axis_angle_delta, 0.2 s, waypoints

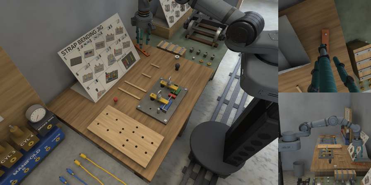R 704 -139 64, 6 -2 -100, 17 -98 3, 53. Base. Camera 355 756 741, 25 -58 -77, -93 -37 -2

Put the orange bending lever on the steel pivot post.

position: -0.2 0.1 0.0; rotation: 0.02 0.26 0.97 11.9; gripper: 5.3
